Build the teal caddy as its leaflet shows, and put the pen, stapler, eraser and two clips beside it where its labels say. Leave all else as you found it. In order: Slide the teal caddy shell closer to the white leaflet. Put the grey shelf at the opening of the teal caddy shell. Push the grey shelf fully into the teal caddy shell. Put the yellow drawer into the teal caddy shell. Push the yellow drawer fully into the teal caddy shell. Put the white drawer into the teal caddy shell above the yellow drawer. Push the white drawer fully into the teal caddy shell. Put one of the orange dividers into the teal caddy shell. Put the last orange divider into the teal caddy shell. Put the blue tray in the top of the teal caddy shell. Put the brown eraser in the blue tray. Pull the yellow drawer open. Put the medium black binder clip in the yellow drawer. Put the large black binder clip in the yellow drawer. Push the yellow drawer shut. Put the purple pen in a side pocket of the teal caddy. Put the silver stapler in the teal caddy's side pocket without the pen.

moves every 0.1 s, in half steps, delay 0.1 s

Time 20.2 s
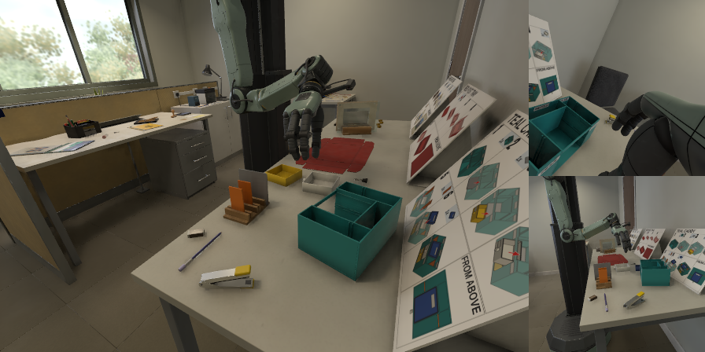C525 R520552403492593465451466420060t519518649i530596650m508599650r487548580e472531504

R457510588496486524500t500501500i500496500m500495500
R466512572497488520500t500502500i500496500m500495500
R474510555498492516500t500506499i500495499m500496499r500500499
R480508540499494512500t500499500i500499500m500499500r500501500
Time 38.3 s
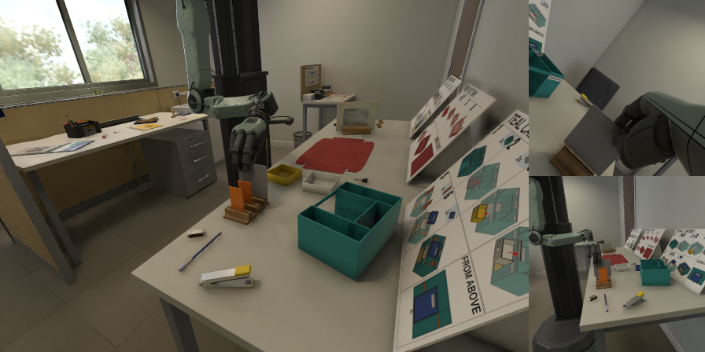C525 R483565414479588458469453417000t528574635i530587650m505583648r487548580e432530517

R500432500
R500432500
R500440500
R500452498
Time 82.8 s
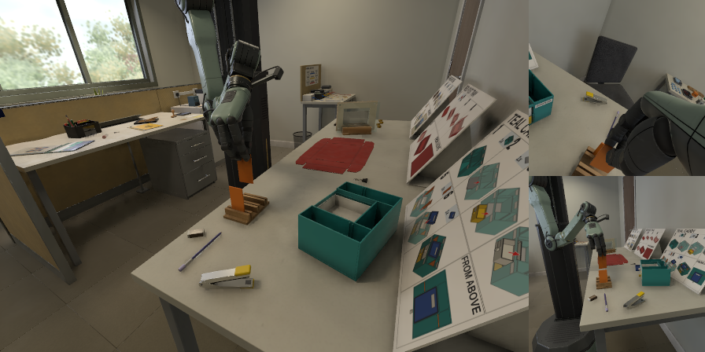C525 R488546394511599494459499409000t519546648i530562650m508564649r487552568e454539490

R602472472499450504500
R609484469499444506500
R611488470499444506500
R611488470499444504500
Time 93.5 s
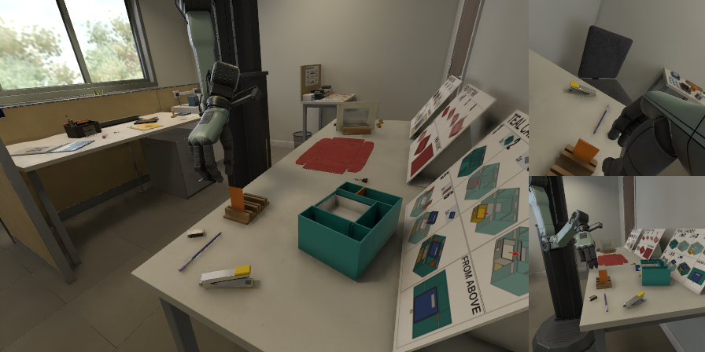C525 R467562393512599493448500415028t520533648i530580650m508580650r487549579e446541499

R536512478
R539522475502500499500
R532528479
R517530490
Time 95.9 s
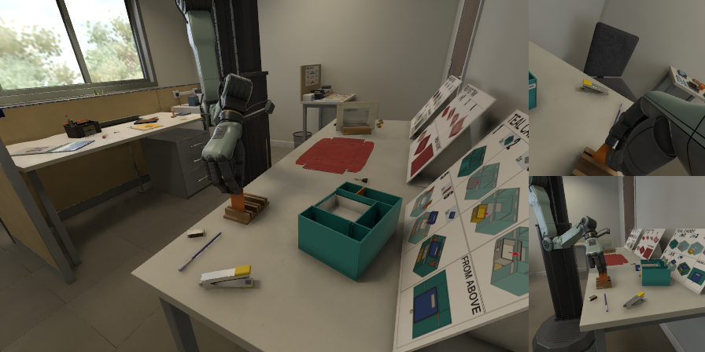C525 R476571388512599494448501415000t520545648i530564649m508564650r487549577e449540495

Ri499494498m499492496r500500497
Rr500500497
R502496500r500500497
R502484500r500501497
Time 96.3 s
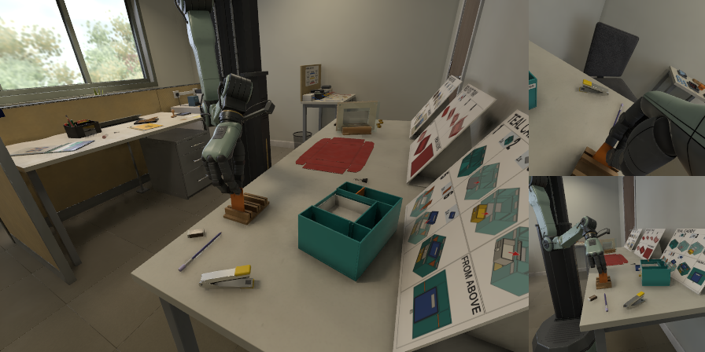C525 R476571388512599494448501415000t519546648i530563649m508563649r487549573e449540495

R500468500r500501497
R500454500
R500446502r500501497
R500434500
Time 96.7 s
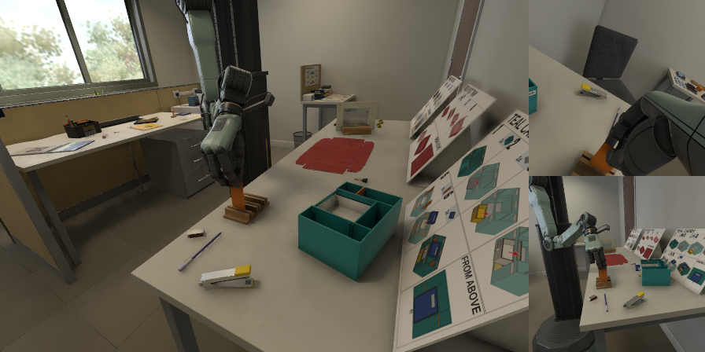C525 R476563388513599493448501415000t519546648i530563649m508563649r487550570e450540493

R505424495500496502500
R529428476501482502500t501513496m500493497r499501499
R554440456501466504500
R572460442499454506500
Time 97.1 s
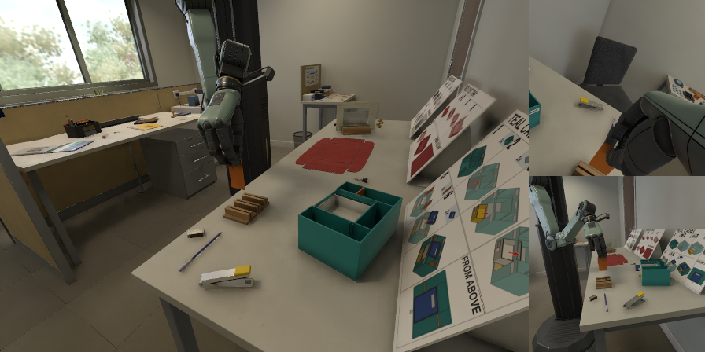C525 R482546383511599495460500408000t520546648i530563649m508563650r486551568e455537482

R584480434499446506500
R589488434499444506500
R587488433499446504500
R587488431497446503500
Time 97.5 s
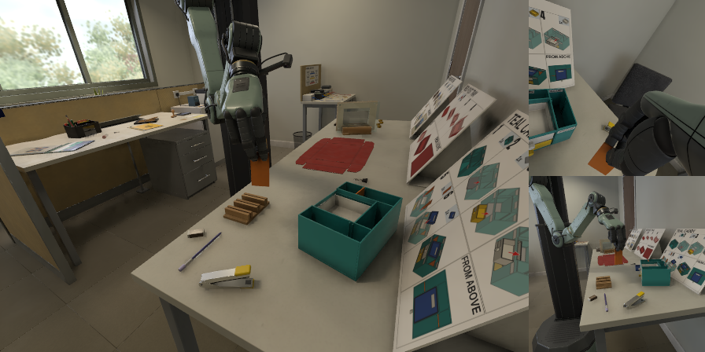C525 R500543369507600499500499400000t520546648i530563649m508563650r486551568e462531467

R587490431497444503500
R589490434497444503500
R587488433497446503500
R582488436495448503500
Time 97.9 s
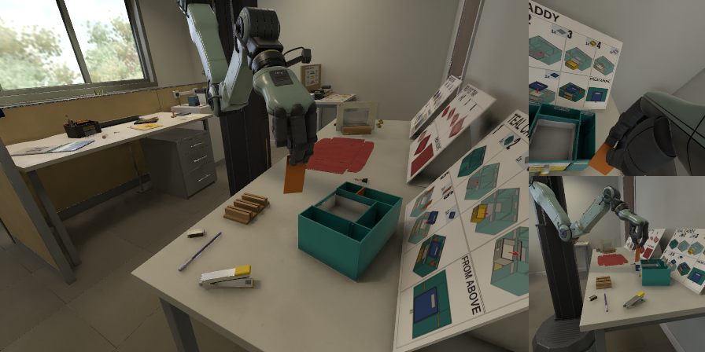C525 R519540354502600501541500409000t520546648i530563649m508563650r486551568e469519451

R574492442496454501500
R559504455498464501500
R543516467498472500500
R523528483499484498500
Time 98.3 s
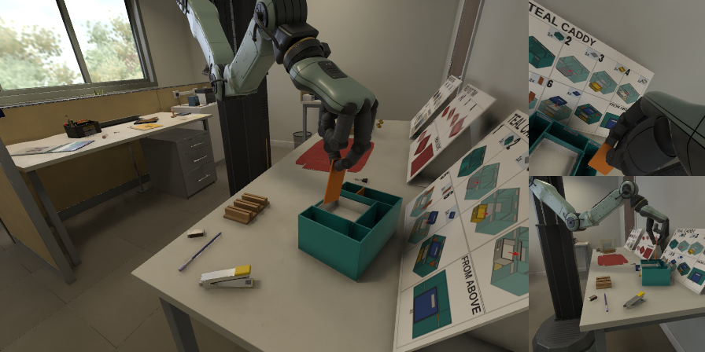C525 R532540345499600500564501423000t520546648i530563649m508563650r486551568e475507439

R506532493
R498522500
hold
R500502500
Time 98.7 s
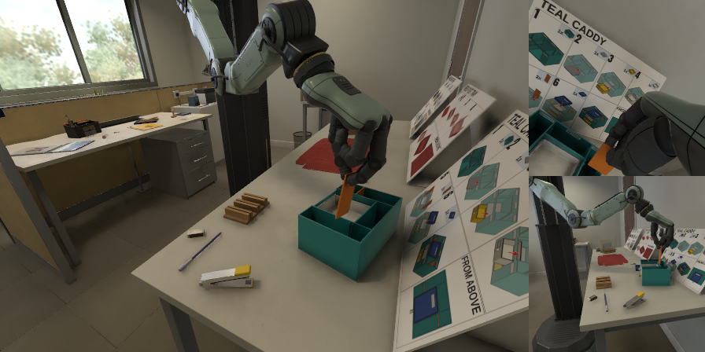C525 R533545343501600500567500426000t520546648i530563649m508563650r486551568e475507439

R500502500498500500500
hold
hold
R500506500497496495500
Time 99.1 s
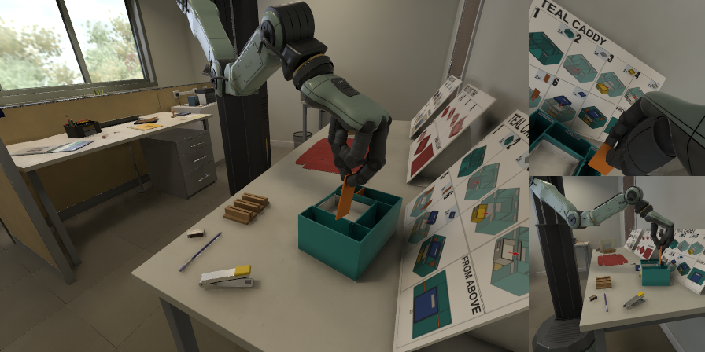C525 R534545343501600499567499426000t520546648i530563649m508563650r486551568e474507439

R500512500494492492500
R500514500496492493500
R500512498497496495500
R500510500
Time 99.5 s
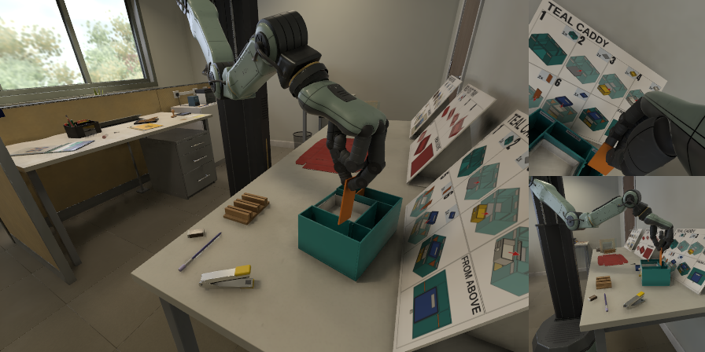C525 R534547343505600496570494429000t520546648i530563649m508563650r486551568e472509440

hold
hold
hold
R500502500
R500504498500498500500
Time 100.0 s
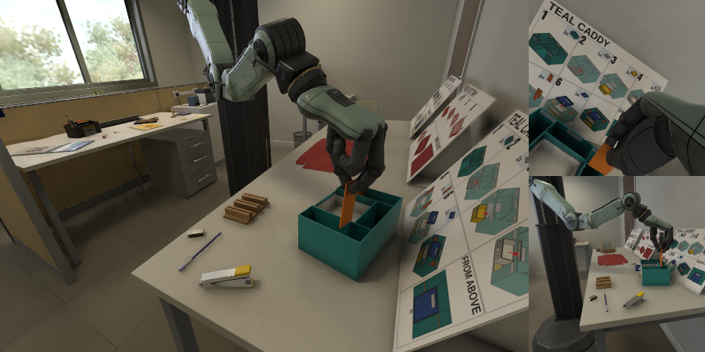C525 R534549343506600496570493429000t520546648i530563649m508563650r486551568e472510441

R500506498
R500508500
hold
R500502500
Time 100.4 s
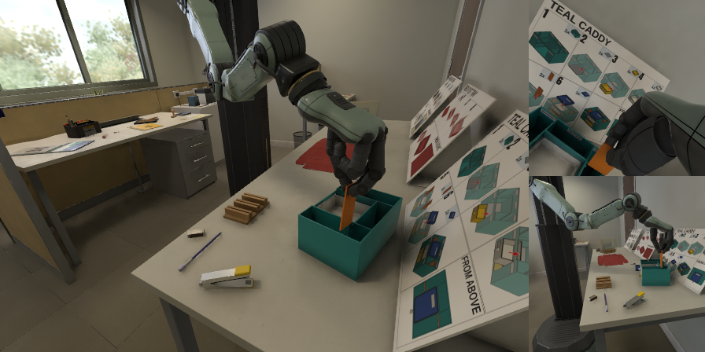C525 R534550342506600496571493430000t520546648i530563649m508563650r486551568e472510440

R500500500
R501502502
hold
R501500502500500498500t501512496i499493497
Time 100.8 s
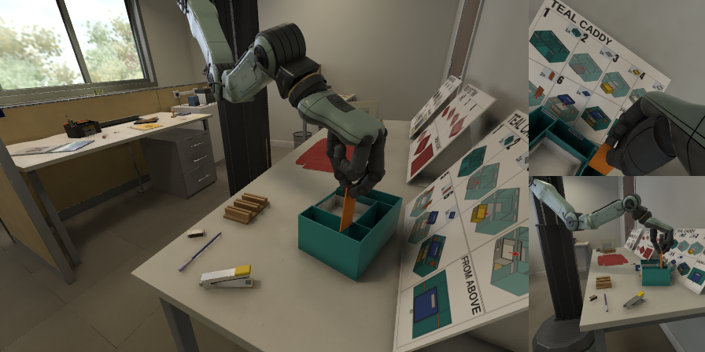C525 R534551343506600496571493430000t520546648i530563649m508563650r486551568e472510441

R502500500
R498504500503500497500
R497506497
R495508497503500497500
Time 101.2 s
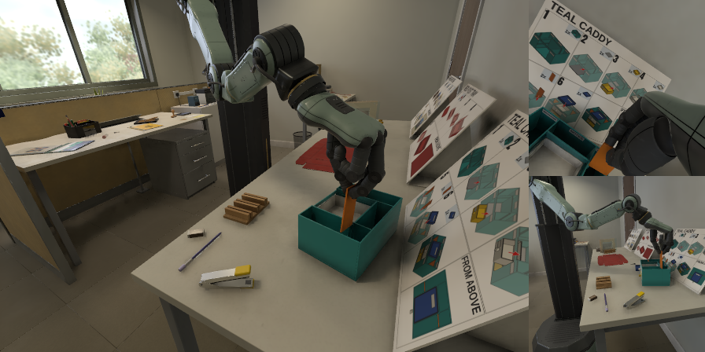C525 R534551343508600497571493430000t520546648i531563649m508563650r486551568e472510440

R498506500503500497500
hold
hold
R499504498503500497500
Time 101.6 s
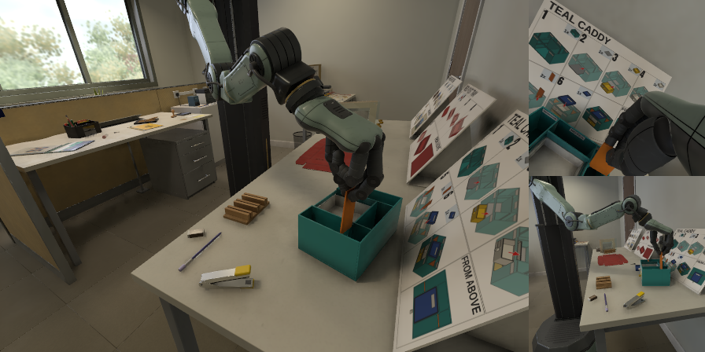C525 R534552342509600499571493430000t520546648i531563649m508563650r486551568e471509440

R495508497505502495500
R493510496506502493500
R495510497506502493500
R495514495506502493500
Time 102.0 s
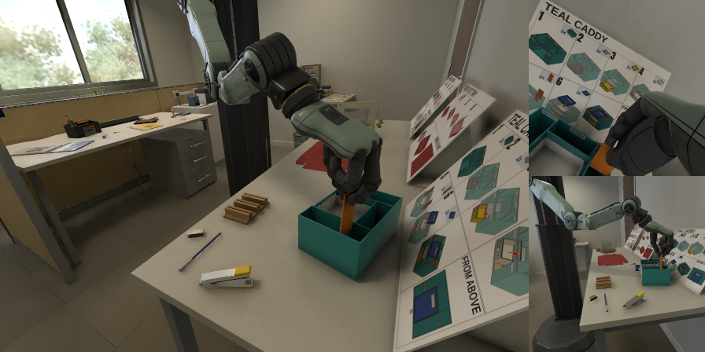C525 R533555342514599503569492428000t520546648i531563649m508563650r486551568e470509438

R495520495506502491500
R495528497506500493500
R495534497505500495500
R499542498
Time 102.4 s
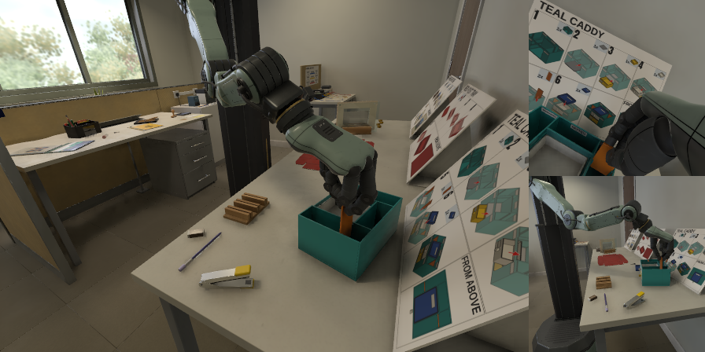C525 R532560341518598507569493428000t520546648i531563649m508563650r486551568e469507436

R498548500
R498542500
R498532500
R498522500
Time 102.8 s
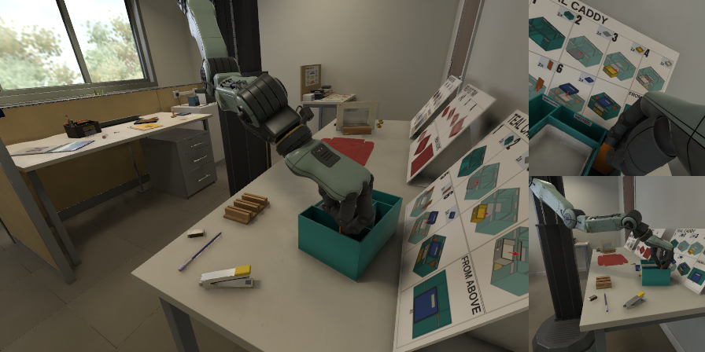C525 R532570341518598507569493428000t520546648i531563649m508563650r486551568e469506435

R498516501
R498510500
hold
hold
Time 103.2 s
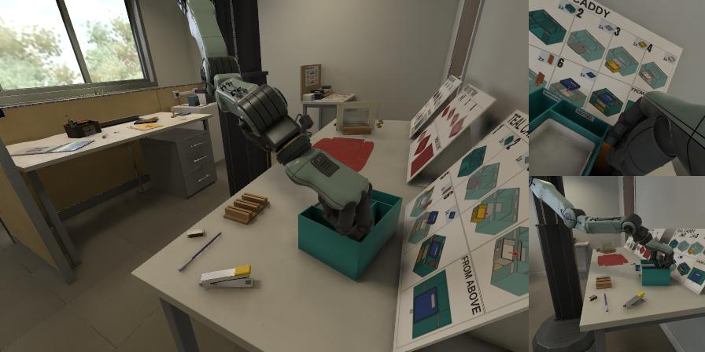C525 R532572341518598507569492428000t520546648i531563649m508563650r486551568e469506435

hold
Rt501506498i499497498m499496498
Rt500499500i500499500m500499500
Ri500501500m500501500
hold
Rt500499500i500501500m500501500
Ri500501500m500501500
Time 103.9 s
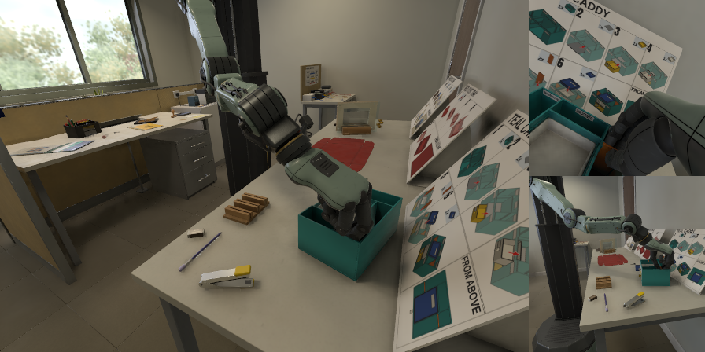C525 R532572341518598507569492428002t520544648i531565649m508564650r486551568e469506435

Rt500495500i500505500m500505500r500500501
Rt500495500i500507500m500511499r500498505
Rm500511499r500499506
R502498500t500499500m500510500r501499506
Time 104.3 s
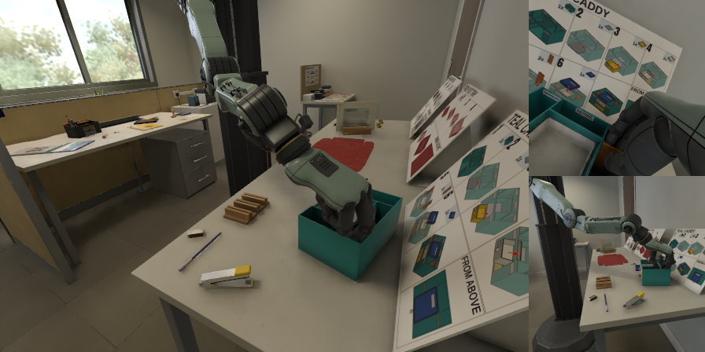C525 R532571341518598507569492428013t520539648i531571649m508572648r486550572e469506435

Ri500502500m499507501r501499506
Rr500499505
R502490500m500503502r500499504
R500470500
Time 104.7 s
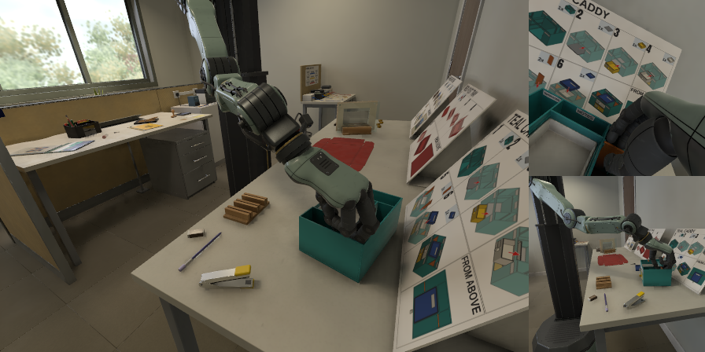C525 R532569341518598507569492428017t520539648i531573649m508578650r486548579e469506436

R500452500m500498501
R500444502m500496500
R500450502m500496500
R500460500
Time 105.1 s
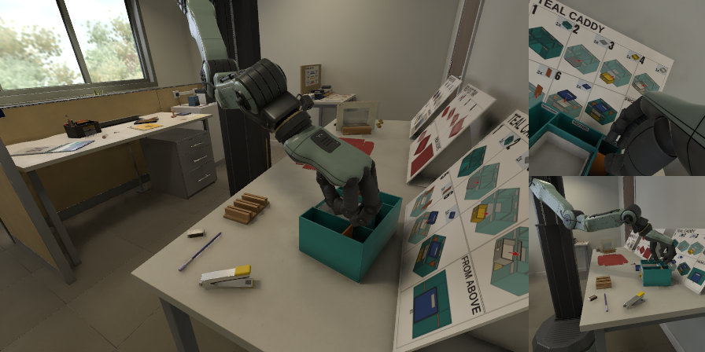C525 R532558341518598507569492428015t520539648i531573649m508574650r487548580e468507437

R500474500
hold
R498498500
hold
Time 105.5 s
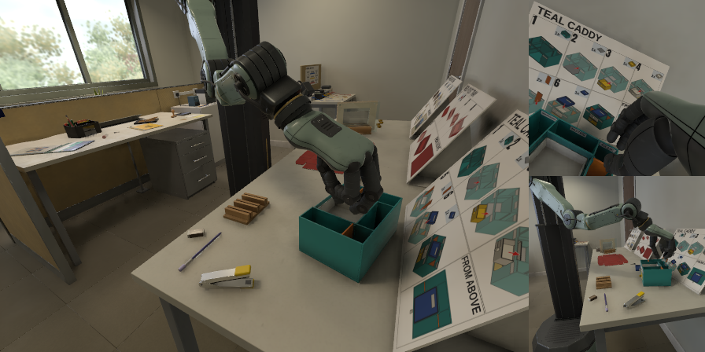C525 R532556341518598507569492428015t520539648i531573649m508574650r487548580e468507436

hold
Rt500499501i500503501m500499499
Rt499488503i498515504m499492493
Rt499470503i495533503m499478471
R500500500t500458500i492541499m500482455
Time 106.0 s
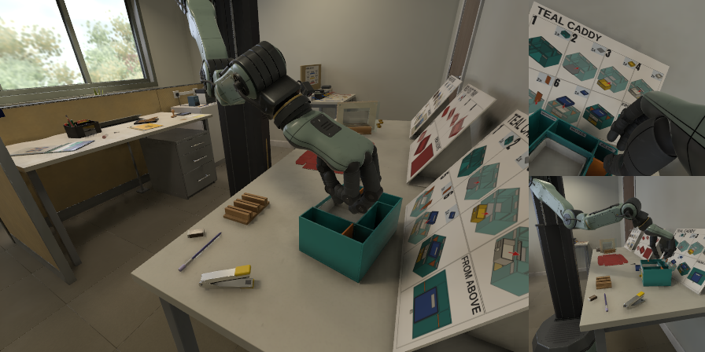C525 R532556341518598507569492428032t519525651i529591653m507561638r487548580e468507436

Rt501462496i494534495m501493456
Ri494518496m501499475
Ri496506498m500498490
Rm500500494
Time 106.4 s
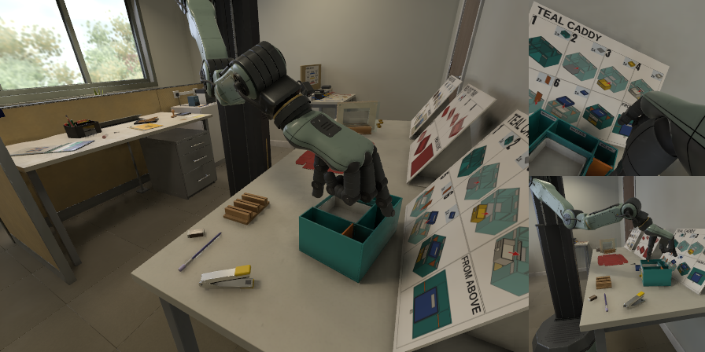C525 R532556341518598507569492428081t520488648i521624649m508551594r487548580e468507436

Rm500501496
hold
hold
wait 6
R500502525501512496500t500503501i500497501
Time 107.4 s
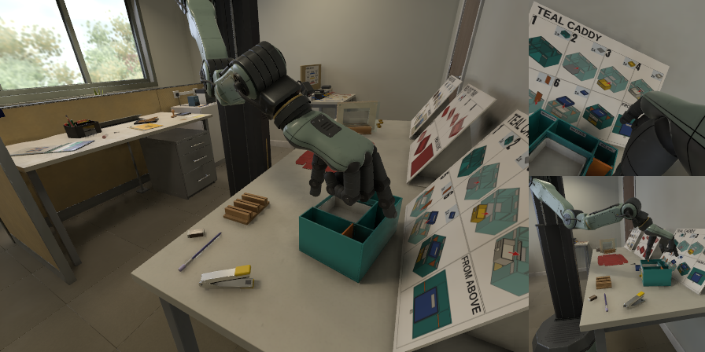C525 R532556341518598507569492428082t520487647i520625648m508552590r487548580e468507436

R500504549500524492500t500502501i500498501
R500504566500530490500
R501502572503532488500
R499506578503536486500
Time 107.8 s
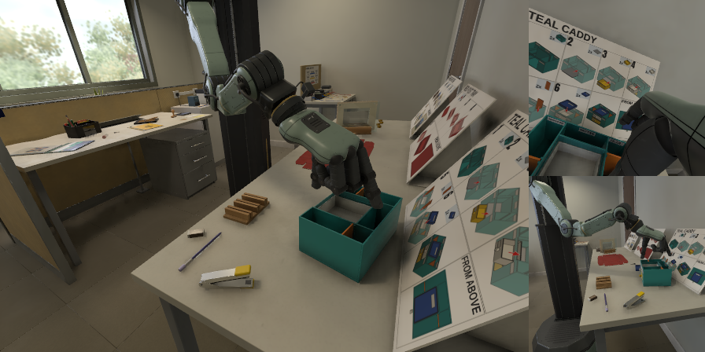C525 R532557355528596502548488413079t520489648i520622649m508552590r487548580e466522453

R501510587503540486500
R503510594504544484500
R505508596502546484500
R505510594502544484500
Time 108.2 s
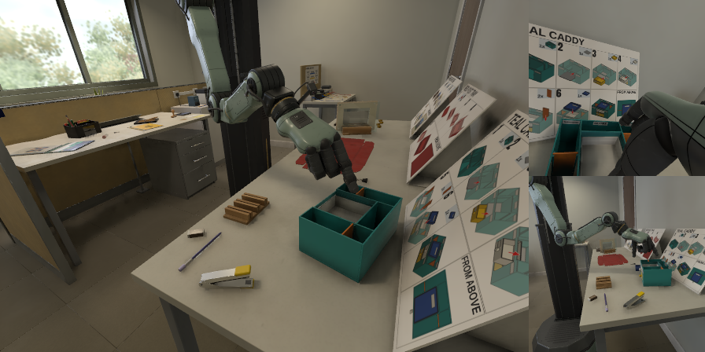C525 R533558375538592492515485402079t520489648i520622650m508552590r487548580e461535476

R506512590504542484500
R507514586504542484500
R510514583503542486500
R513516581503540486500
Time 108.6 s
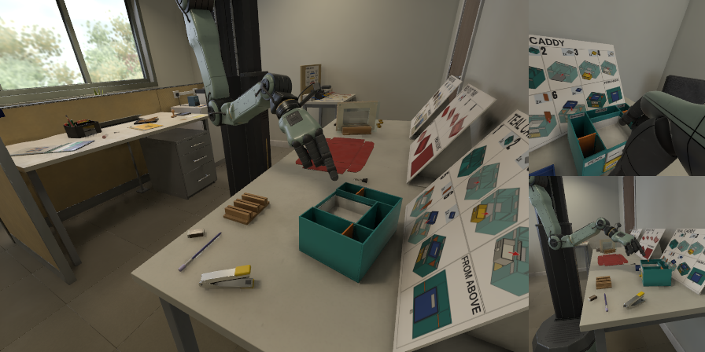C525 R535561393544587481482487402079t520489648i520622650m508552590r487548580e456540494

R515518580503540486500
R523526574503540486500
R531534567503540486500
R540542562503538486500
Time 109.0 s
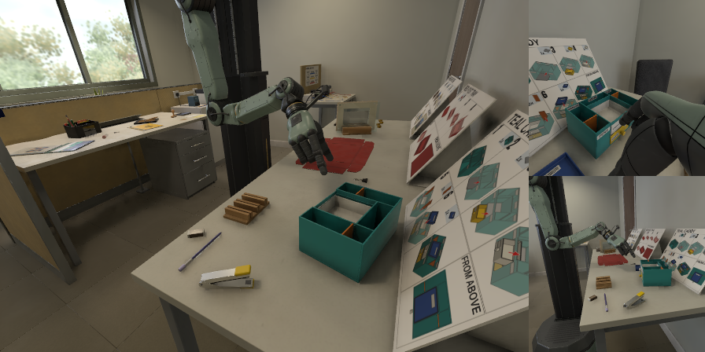C525 R540567408546583468452493412079t520489648i520622650m508552590r487548580e454541501

R555552551501536488500
R563558538502532490500
R557556529502526490500
R546544522502520492500
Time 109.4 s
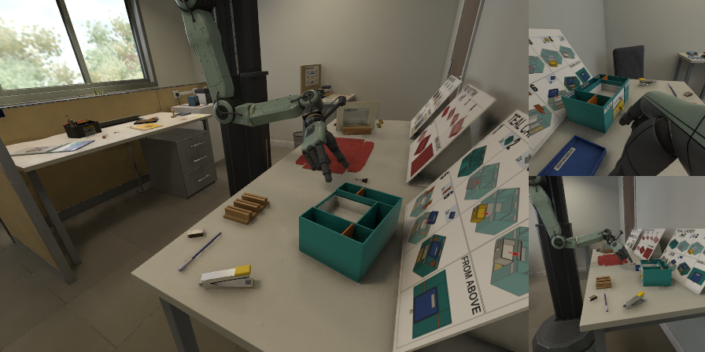C525 R551577414544580459435497424079t520489648i520622650m508552590r487548580e465539499

R533532518503516495500
R522522512503510497500
R509510504
hold
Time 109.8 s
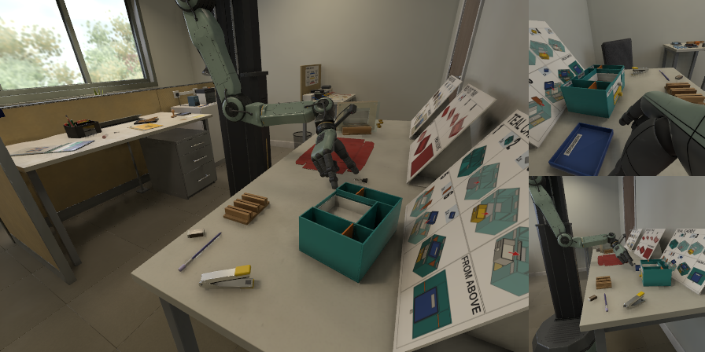C525 R556582417543579456429500430079t520489648i520622650m508552590r487548580e471537498

hold
hold
R511502482
R523504465
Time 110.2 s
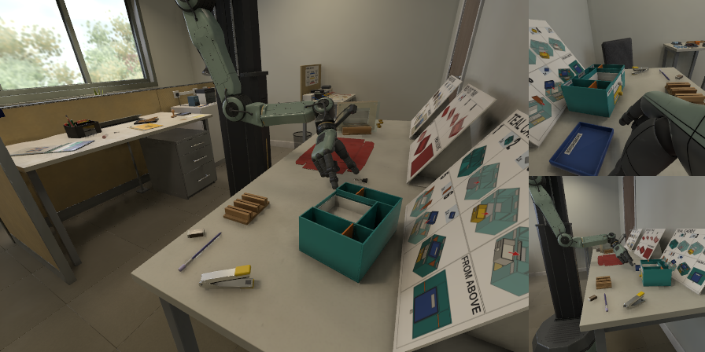C525 R557583416543579456429500430079t520489648i520622650m508552590r487548580e472536497

R531506452
R531508450
R524512461
R515520473
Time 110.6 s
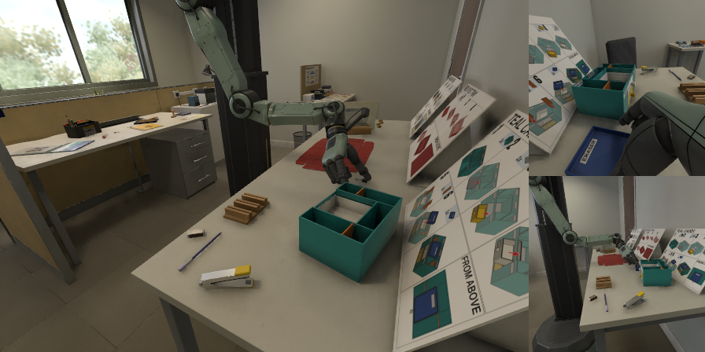C525 R564585405543579456429500430079t520489648i520622650m508552590r487548580e481533491

R507524487
R501524496
R498516501
R500504502
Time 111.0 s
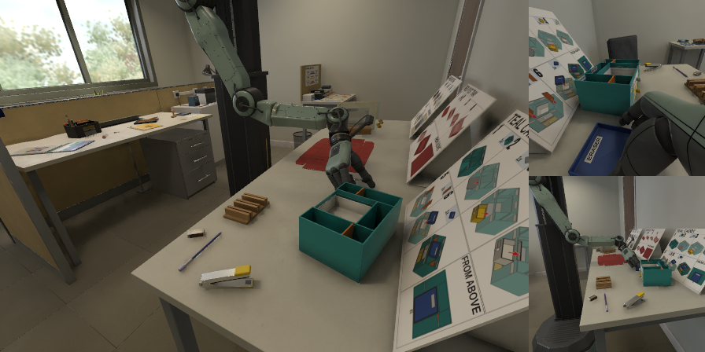C525 R564589404543579456429500430079t520489648i520622650m508552590r487548580e483531490

hold
hold
Rt500501500i500498500
Rt500505500i500495500
Rt500508501i500493500
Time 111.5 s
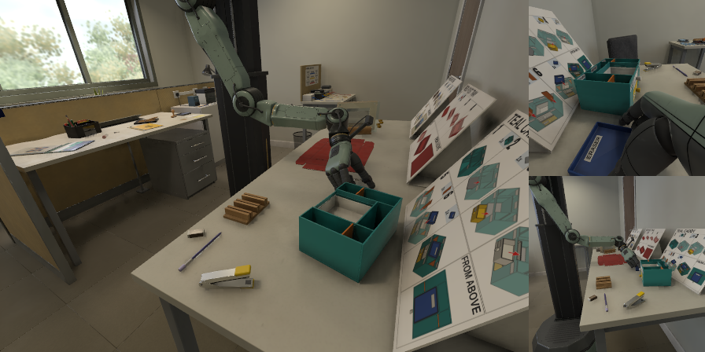C525 R565589404543579456429500430076t520489648i520618651m508552590r487548580e483531490

Rt500510501i499494499
hold
Rt500496499i500502500
Rt500499500i501496502m500500497r500500498
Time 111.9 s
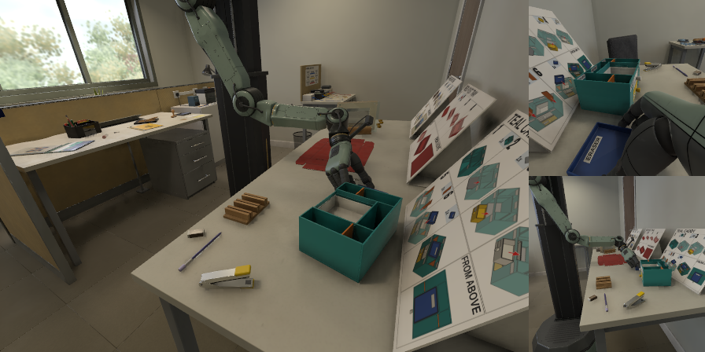C525 R565589404543579456429500430066t520497649i519613650m508552590r487548580e483531490

Rt500507502i501492502m500499496r500500496
Rt500514502i500487501m500500496
Rm500500496r500500496
Ri500489500m500500496r500500497
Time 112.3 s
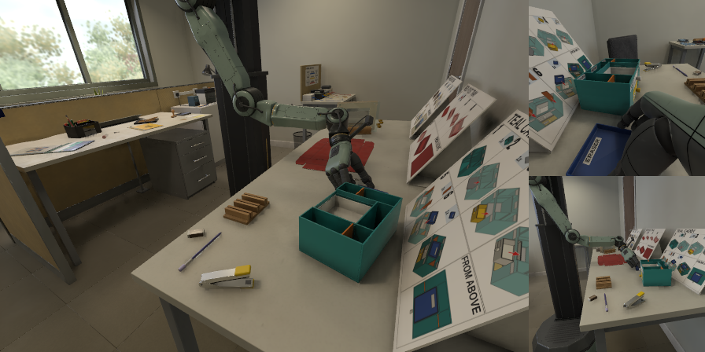C525 R565589404543579456429500430065t520497650i520611651m508552585r487548576e483531490

Rm500500496r500500497
Rm501500496r500501497
R500496500m501500496r500501497
R500482500
